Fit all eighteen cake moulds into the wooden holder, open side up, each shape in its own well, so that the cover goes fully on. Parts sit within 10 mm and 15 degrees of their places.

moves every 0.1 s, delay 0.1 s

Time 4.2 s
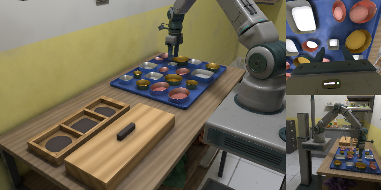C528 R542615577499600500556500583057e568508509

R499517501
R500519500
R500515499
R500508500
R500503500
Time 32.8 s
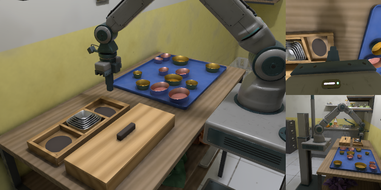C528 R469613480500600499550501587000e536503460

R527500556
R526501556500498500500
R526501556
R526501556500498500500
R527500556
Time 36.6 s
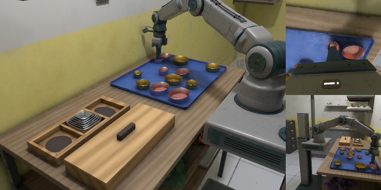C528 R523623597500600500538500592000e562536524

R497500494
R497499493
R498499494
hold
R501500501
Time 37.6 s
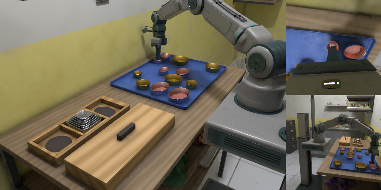C528 R522621596500600500538500592000e562534523

R500486500500500500531
R500494500
R500499500
hold
hold
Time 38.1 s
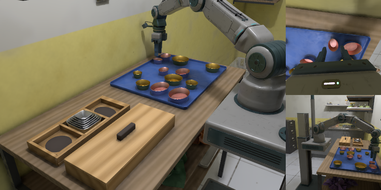C528 R522616596500600500538500592046e563531522

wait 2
R500504499
R499510499
R499515499
R500517500
R500513500
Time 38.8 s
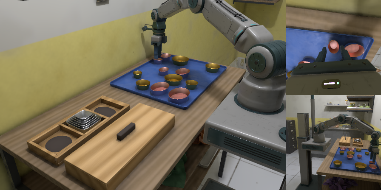C528 R522620595500600500538500592046e562533523

R500508500
hold
R500501500
R500500500500501500487
hold
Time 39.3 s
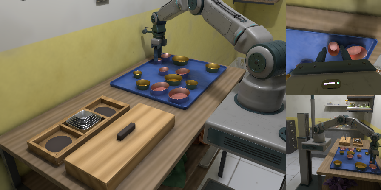C528 R522624595500600500539500592046e562535523

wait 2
R500499500500500500493
R500495500500500500504
R500488500
R501480500
R501477500
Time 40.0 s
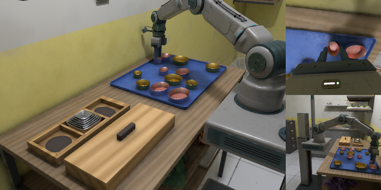C528 R522621595500600500539500592039e562534523

R500485500
hold
hold
hold
R501493494500507500500
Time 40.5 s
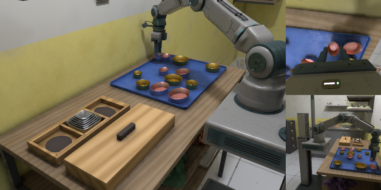C528 R522615595500600500539500592039e562531522

R502489488500515500500
R502491482501523500500
R503497477500529500500e492476481
R503499475499532500500
R503499475500533500500
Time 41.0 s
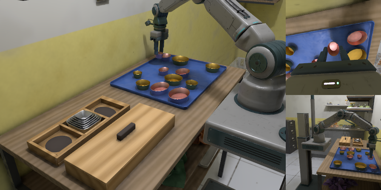C528 R523612588499600500567500574039e561521516

R504500475500533499500
R504500475500533499500
R504499475500532500500
R504499475500532500500
R504500475499533500500
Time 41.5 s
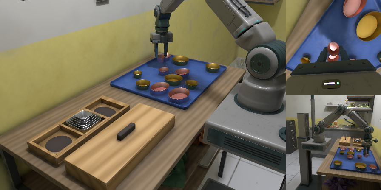C528 R525612574500600501598500521039e557511505

R503500475499533500500
R503499475500533500500
R503498475500531500500
R503499480500525500500
R503499486500519500500
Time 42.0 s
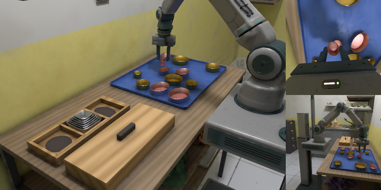C528 R527612560499600500592501460039e554503494

R502499493500510500500
hold
hold
hold
hold
R500509499
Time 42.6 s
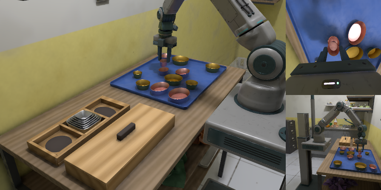C528 R528612557499600500583501445039e553502490

R501517499
R501521500
R500520500
R500515500
R500508500500501500519
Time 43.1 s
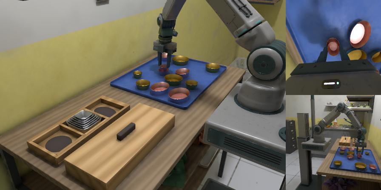C528 R528620556500600500584500445039e551505493

R500503500
R500501500500500500500
hold
hold
R500503500
R500506500
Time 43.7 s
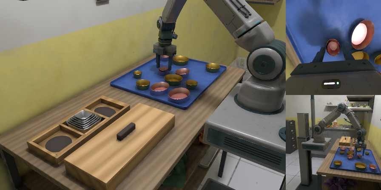C528 R528622556500600500583500445058e550507494

R500505500
R500502500500500500484
hold
hold
hold
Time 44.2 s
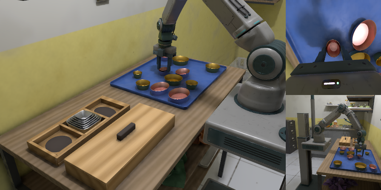C528 R528624556500600500583500444048e550508495

R500499500500500500493
R500494500500500500504
R500487500
R500480500
R500477502
R502480513
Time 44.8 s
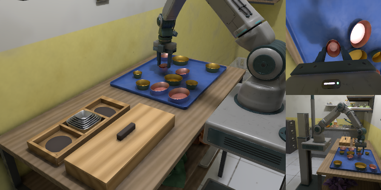C528 R528618557500600500583501445048e551505493

R504485527
R506493544
R507498556
R508501561
R508500562
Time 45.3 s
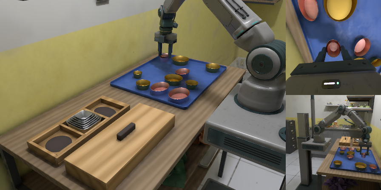C528 R531612578500600500583500444048e553511502

R507500559
R507500557
R506500548
R505499536
R502498520
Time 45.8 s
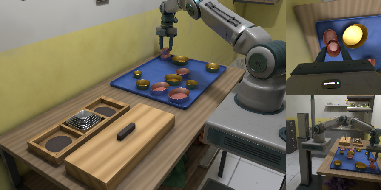C528 R534612607500600500583500444048e560537523

R500499508
hold
hold
R500508500
R501516500
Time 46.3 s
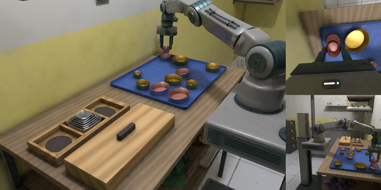C528 R535612611500600500583500444048e563546528

R500520500
R500519500
R500515500
R500509500500500500519
hold
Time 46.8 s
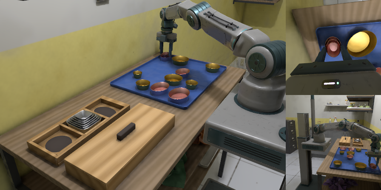C528 R535621611500600500583500444050e563550528

hold
hold
R500500500
R500503500
R500506500
R500505500
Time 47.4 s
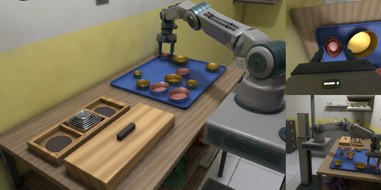C528 R535623611500600500583500444067e563550529

R500502500500500500484
hold
hold
hold
R500499500
R500494500500500500493
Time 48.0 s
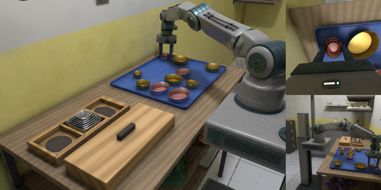C528 R535624611500600500583500444057e563551529

R500488500500500500504
R500480500
R501476498
R504479489500501500500
R507485476
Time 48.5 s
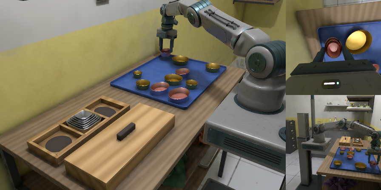C528 R535615610500600500583500444057e563547528

R509491463500501500500
R512496455500502500500
R514499450500503500500
R516500446499503499500
R516500444499503499500
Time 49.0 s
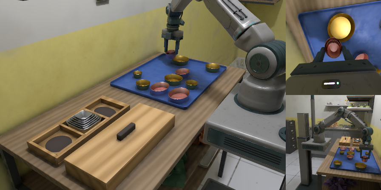C528 R541612588499600501581502441057e559518512

R516500444e501464465
R516499444499502500500
R516499445499503499500
R514499453499503499500
R510499464
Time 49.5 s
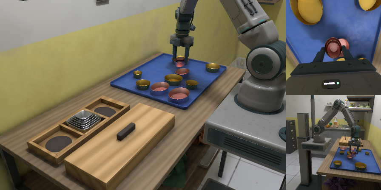C528 R550612558500600501578501437057e561498494

R505499480499501500500
R502499493
hold
hold
R500508500
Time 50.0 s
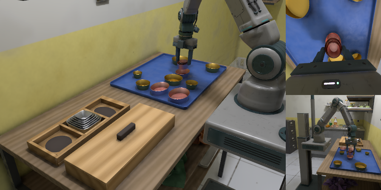C528 R552612550499600500577500436057e564493488

R501517500
R500521501
R500520500
R500514500
R500508500500500500519
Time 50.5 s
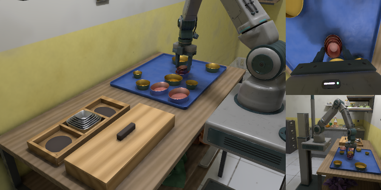C528 R552621550500600500577500436057e561497492

R500503500
hold
hold
R500500500
R500504499
R500506499
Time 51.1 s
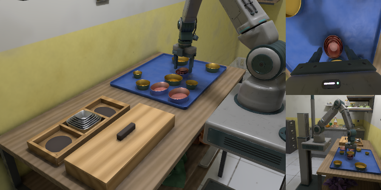C528 R552622550500600500577500436076e561498493

R500505500
R501502500500500500484
hold
hold
hold
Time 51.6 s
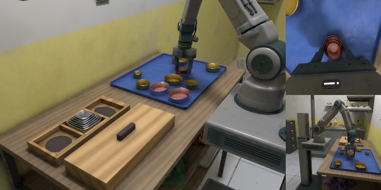C528 R552624550500600500577500436065e561499494

R500499500
R500494500500500500493
R500487500500500500504
R500480500
R498476498
R492479489
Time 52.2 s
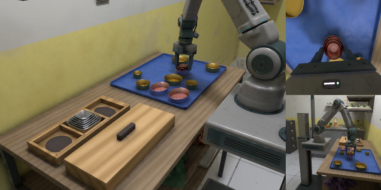C528 R552618550499600500577500436065e562496491

R484485478
R474492465
R466497455500499500500
R463499451
R463499450
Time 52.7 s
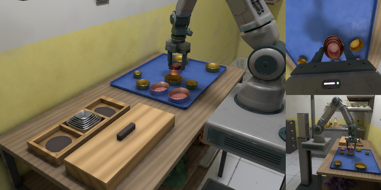C528 R539612533499600500578500437065e561490479

R464500450
R465499452500499500500
R471499461
R479498472
R489498486
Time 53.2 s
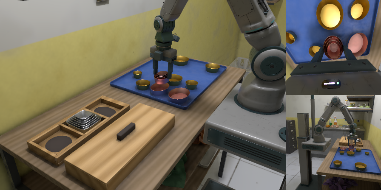C528 R522612508500600500578500438065e556487463

R497499496
hold
hold
hold
hold
R501508500
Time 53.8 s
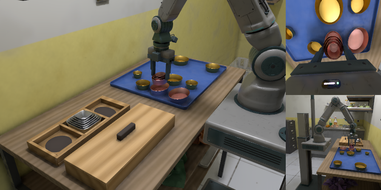C528 R520612506500600500578500438065e556487461

R501517499
R501521499
R501520500
R501515500
R500508500500500500514
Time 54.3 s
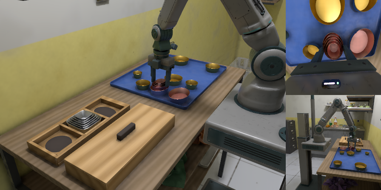C528 R521621506500600500578500438065e551491464

R500503500
hold
hold
R500500500
R500503500
R500506500
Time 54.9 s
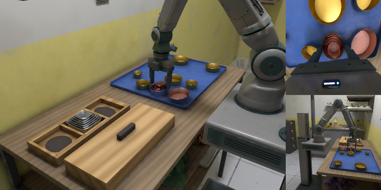C528 R520622506500600500578500438079e550492465

R500505500
R500502499500500500489
hold
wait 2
R500499500500500500493
R500494500500500500504
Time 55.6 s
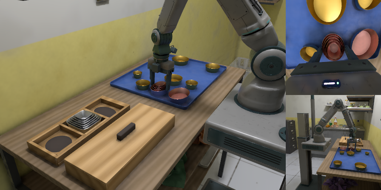C528 R520624506500600500578500438074e549493466

R500488500
R500480500
R502476499
R510479492500499500500
R520485484500498500500
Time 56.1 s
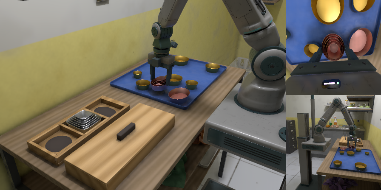C528 R521616506500600500578500438074e553489462

R531491474500496500500
R539496467500495500500
R535498471500496500500
R525498479499497499500
R513499489499498499500
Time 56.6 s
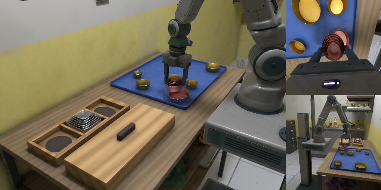C528 R537612492499600501582501443074e568480456

hold
hold
hold
R500508501
R500516501
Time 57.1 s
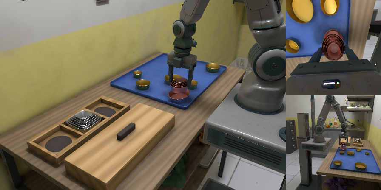C528 R540612490500600500583500445074e571479455

R500521501
R500520500
R500514500
R500508500500500500519
hold
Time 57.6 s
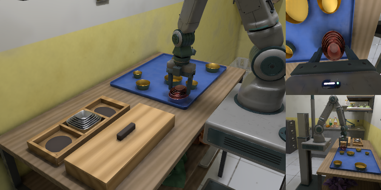C528 R540622490500600500583500445074e562484460

hold
hold
R500501500
R500504500
R501506499
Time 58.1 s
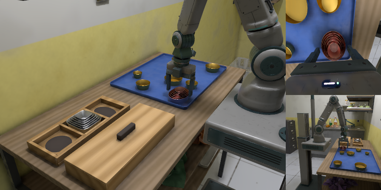C528 R540623490500600500583500445093e562484461

R501504499
R501502500500500500484
hold
R500500500
hold
R500499500500500500493
R500494500500500500504
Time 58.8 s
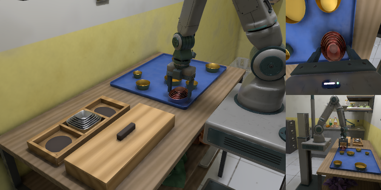C528 R540624490500600500583500445083e560485462

R500488500
R500480500
R498476500500499500500
R489478496500493500500
R478484491500487500500
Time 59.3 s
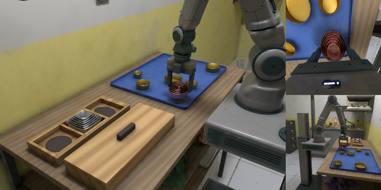C528 R540617489500600500584500445083e566481457

R464488486500480500500
R454489483500473500500
R450489481500471500500
R450488480500471501500
R450492481500470501500
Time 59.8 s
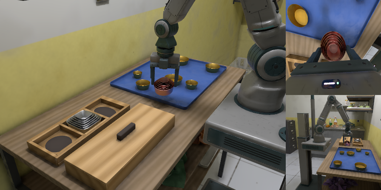C528 R520609482500600500599500483083e564482452

R450497481500470500500
R450500481500471500500
R450499481500471501500
R451499481499471501500
R451499481499471500500
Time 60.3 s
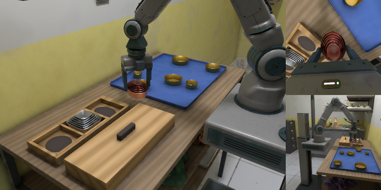C528 R493607471500600500592500539083e552488450

R451498481500471500500
R452498481500471501500
R461503484500477501500
R473509489500484501500
R486508495500491501500
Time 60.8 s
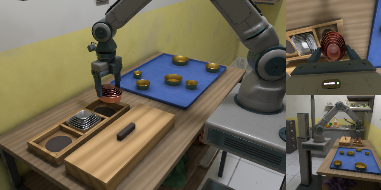C528 R468607461500600500561500580083e539499450

hold
hold
R501499500
hold
R500503500
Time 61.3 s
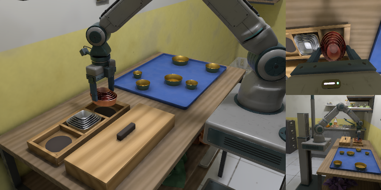C528 R464609459499600500554500584083e536501451

R501508499
R501513499
R500516500
R500519500
R500519500
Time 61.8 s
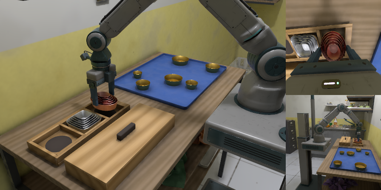C528 R464615459499600500554500584083e534504451

R500514500
R501508500500500500514
R501503501500500500509
hold
R500500500
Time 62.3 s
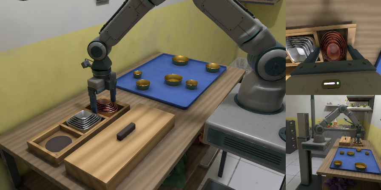C528 R464622459499600500554500584093e531507451

hold
hold
hold
R500494500
R500487500
R500480500
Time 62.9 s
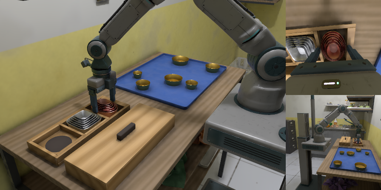C528 R464620459499600500554500584092e531507451

R501477502500500500465
R504481512
R509489525
R514495541
R518499551500499500500
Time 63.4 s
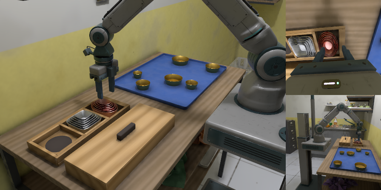C528 R467611467499600500554500584057e536501453

R520504556
R520507557500499500500
R520506556500499499500
R520504556
R520502556500499500500
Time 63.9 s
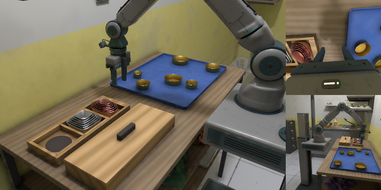C528 R477613497500600500552500585057e540501468

R520502556
R520501556500499500500
R520501556
R520501556500499500500
R519502554
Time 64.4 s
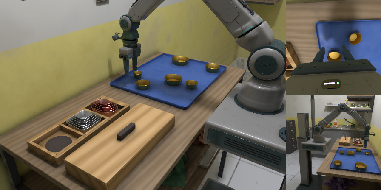C528 R488614528500600500551500586057e545504484

R515501544
R511501531501499500500
R506500516
R502500505
hold
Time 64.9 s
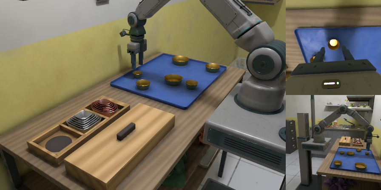C528 R494615546500600500550500587057e548510495

hold
R500506500
R500512500
R500518500
R500519500
